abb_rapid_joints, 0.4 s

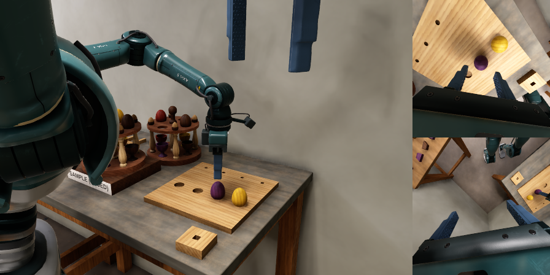R joints 6 134 27 111 -37 98 -146, 298 -291 456, 0 0 -100, 0 100 0, 110. L joints 99 31 -116 97 -84 69 33, 467 135 103, -1 0 -100, -50 -87 0, 58. Torso joints 458. Base. Camera 67 -613 492, 41 85 -33, 90 -44 -1
T_ROB_R: MoveAbsJ [5.7,134.2,27.0,110.8,-36.7,98.0,-146.2], vmax, fine, tool0;
T_ROB_R: g_MoveTo 110.0;
T_ROB_L: MoveAbsJ [99.4,31.0,-115.8,96.7,-83.7,68.8,32.6], vmax, fine, tool0;
T_ROB_L: g_MoveTo 58.4;
Set_torso [458.0];
Set_base [0.0,0.0,0.0];

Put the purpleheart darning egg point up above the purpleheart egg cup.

T_ROB_L: MoveAbsJ [98.6,30.9,-116.1,96.5,-84.5,68.0,32.7], vmax, fine, tool0;
Set_base [-0.1,0.1,0.0];
